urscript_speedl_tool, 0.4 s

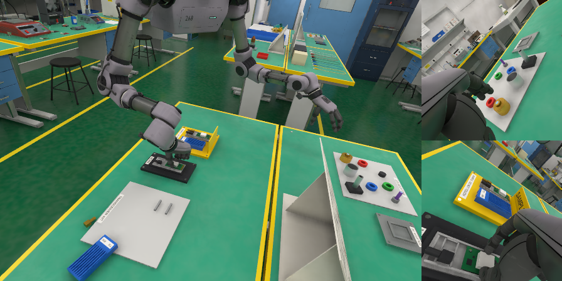R -70 604 726, 1 100 3, 51 -3 86, 7, tips 15 31 124, 22 62 125, 5 45 63, -12 43 55, -28 40 51. L 584 513 971, 22 97 -13, -63 24 74, 96, tips 15 12 123, 26 -105 124, 5 -106 125, -16 -106 122, -40 -102 103. Base. Camera 641, 6 56 83, 99 -11 0

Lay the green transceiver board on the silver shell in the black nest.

speedl(in_tool([-0.001, 0.001, 0.004, 0.00, 0.00, 0.00]), a=5) # right
rq_move(240) # right
set_thumb([-0.007, -0.031, 0.009]) # right
set_index([0.003, 0.034, 0.011]) # right
set_middle([0.000, 0.000, 0.000]) # right
set_ring([0.000, 0.000, 0.000]) # right
set_little([0.000, 0.000, 0.000]) # right
speedl(in_tool([0.000, 0.000, 0.000, 0.00, 0.00, 0.00]), a=5) # left
rq_move(0) # left
set_thumb([0.000, 0.000, 0.000]) # left
set_index([0.000, 0.000, 0.000]) # left
set_middle([0.000, 0.000, 0.000]) # left
set_ring([0.000, 0.000, 0.000]) # left
set_little([0.000, 0.000, 0.000]) # left
set_base([0.000, 0.000, 0.000])
